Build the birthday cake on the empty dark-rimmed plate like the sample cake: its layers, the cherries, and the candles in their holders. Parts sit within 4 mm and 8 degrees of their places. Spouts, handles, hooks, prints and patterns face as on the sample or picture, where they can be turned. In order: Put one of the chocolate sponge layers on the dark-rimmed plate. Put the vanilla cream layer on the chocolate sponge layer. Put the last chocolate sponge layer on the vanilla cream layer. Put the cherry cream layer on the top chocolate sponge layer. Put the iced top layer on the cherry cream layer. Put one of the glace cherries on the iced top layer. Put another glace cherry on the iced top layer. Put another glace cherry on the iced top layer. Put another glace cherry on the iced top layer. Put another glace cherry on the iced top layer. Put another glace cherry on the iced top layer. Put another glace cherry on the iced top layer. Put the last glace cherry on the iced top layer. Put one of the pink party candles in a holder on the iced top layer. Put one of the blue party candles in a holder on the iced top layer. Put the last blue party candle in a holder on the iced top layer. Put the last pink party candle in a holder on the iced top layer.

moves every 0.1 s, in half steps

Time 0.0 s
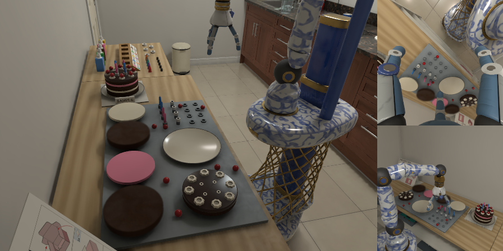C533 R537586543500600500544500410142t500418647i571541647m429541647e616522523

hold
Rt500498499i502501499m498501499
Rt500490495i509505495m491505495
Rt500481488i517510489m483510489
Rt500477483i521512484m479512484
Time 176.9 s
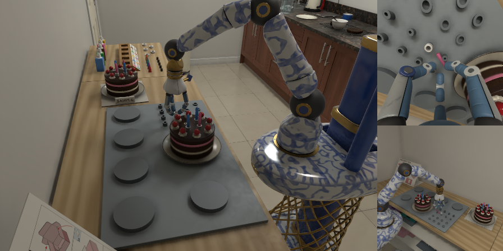C533 R492639497500600500535500406020t500482646i516509646m484509647e562537480

R498510479500464500500
R499512480500464500500
R498512479500466500500
R498510479500466500500
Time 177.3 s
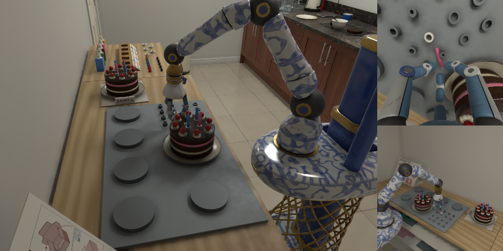C533 R491641492500600501562501422020t500482646i516509646m484509647e561537480

R498508482499470499500
R500506486500474500500
R501504493500486500500
R500500497
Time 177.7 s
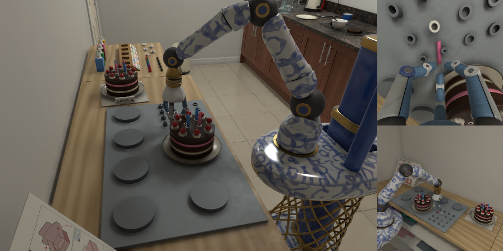C533 R491643489500600500576500435020t500482646i516509646m484509647e561538480

hold
hold
hold
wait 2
R500510500
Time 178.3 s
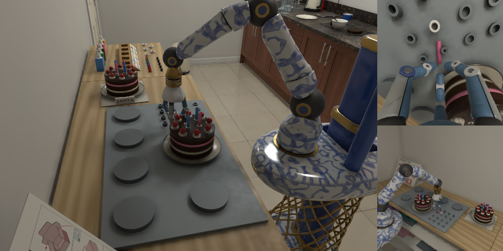C533 R491643489500600500575500434020t500482646i516509646m484509647e561538480

R499520499499498501500
R499526499
R500528500
R499524501
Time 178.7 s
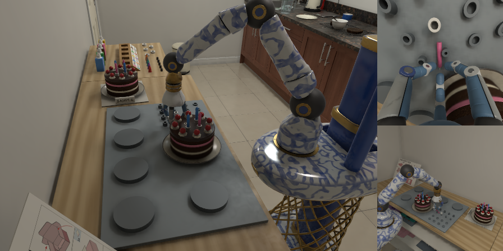C533 R491648489500600499576500435020t500482646i516509646m484509647e558540482

R500518500
R500510500
R500504500
hold
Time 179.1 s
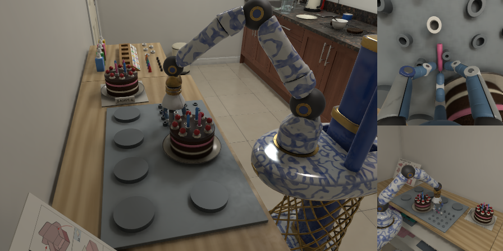C533 R491651489500600500576500435020t500482646i516509646m485509647e557541482

Rt500505500i497498500m505497500
hold
Ri496498500
Ri498499499m504498498
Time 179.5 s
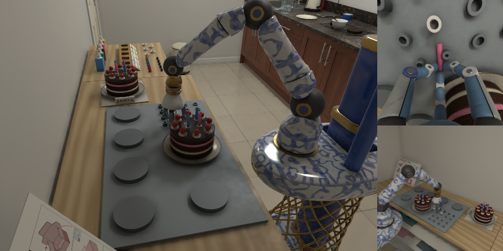C533 R491651488500600499576500435013t500487647i513507646m487508647e557541482

Rt500504498i495497497m507496496
Rt500504498i495497498m506496497
hold
Ri497498499m502499499
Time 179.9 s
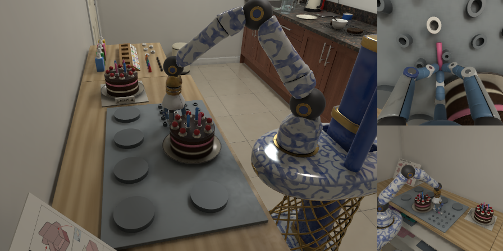C533 R491651489500600500576500435005t500489645i510506645m493504645e557541482

hold
Ri498498499
Rm500500501
R500498500
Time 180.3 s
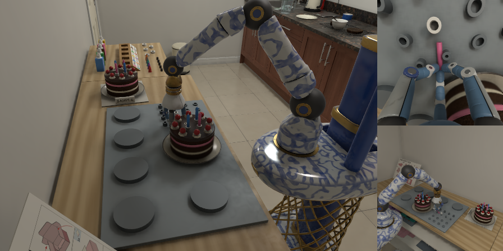C533 R491651489500600500576500435004t500489645i509506645m493504644e557541482

R500494500
R500488500t500503499i498497499
R500484500m502499499
R500482500t500497502i503502502m496502501
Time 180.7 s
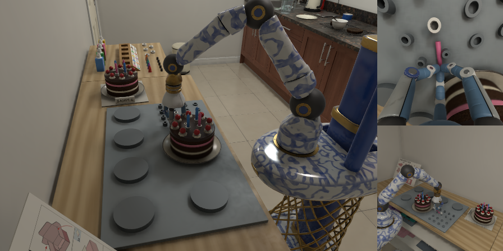C533 R491649489500600500576500435001t500491645i508504644m493504645e558540482

R499480501
R499484501i502502502
hold
hold
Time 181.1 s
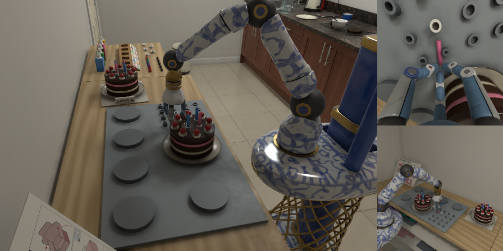C533 R491646489500600500576500435009t500488647i511506647m489506646e560539481

hold
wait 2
R500506500500496500500
R500514503500490500500
R502518504503490500500
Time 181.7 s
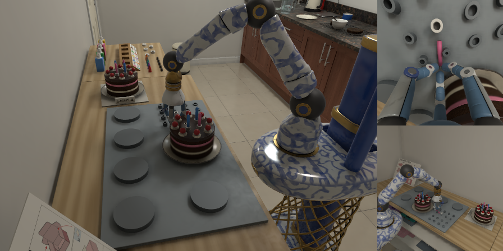C533 R491647489500600500578500437009t500488647i511506647m489506646e559540482

R501518501503494500500
R500516500500496500500
R499512501
R501506501
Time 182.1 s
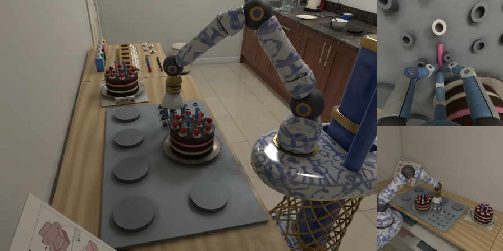C533 R491651489500600500581500441009t500488647i511507647m489506646e557541483

hold
hold
R498500496500502500500
R497500489500504500500
